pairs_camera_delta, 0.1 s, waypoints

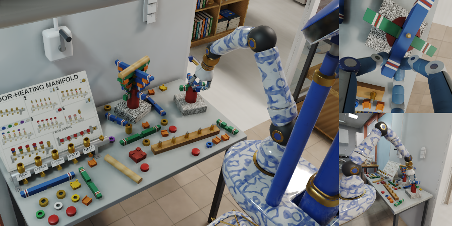R 136 -124 1828, -21 55 81, 94 -11 32, 10, tips 0 -19 146, 6 9 142, -4 9 142. Base. Camera 1964, 9 -76 -64

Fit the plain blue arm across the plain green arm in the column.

position x=-1 y=+6 z=+5 rotation rx=+0.1 ry=-0.2 rz=-0.1 grip=+15 thumb thumb_x=+0 thumb_y=+32 thumb_z=-21 index index_x=-26 index_y=-20 index_z=-26 middle middle_x=+27 middle_y=-21 middle_z=-28 | base forward=+0 left=+0 turn_left=+0.1
